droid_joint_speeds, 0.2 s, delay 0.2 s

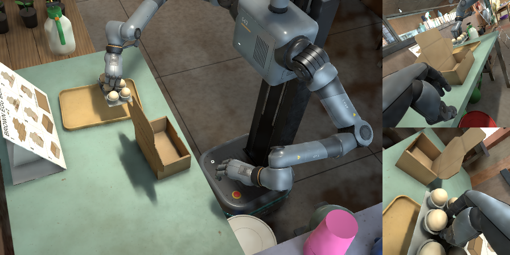R joints 39 75 -45 107 91 -46 -39, 600 -252 910, 23 -7 -97, 38 92 3, 0, tips 16 36 123, 24 54 124, 6 45 63, -14 43 57. L joints -23 49 20 123 102 -68 -44, 408 315 891, 6 -38 -92, -62 71 -33, 31, tips 17 -23 124, 26 -71 125, 6 -70 124, -15 -71 121. Torso joints 645. Base. Camera 962 914 2080, -35 -54 -76, -87 49 4

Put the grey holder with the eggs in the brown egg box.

[-0.08, 0.02, -0.13, 0.60, -0.69, 0.08, 0.79, 1.00, 0.000, 0.000, 0.000, 0.000, 0.000, 0.000, 0.000, 0.000, 0.000, 0.000, 0.000, 0.000, 0.00, 0.00, 0.00, 0.00, 0.00, 0.00, 0.00, 0.68, 0.000, 0.000, 0.000, 0.000, 0.000, 0.000, 0.000, 0.000, 0.000, 0.000, 0.000, 0.000, 0.000, 0.000, 0.000, 0.00]
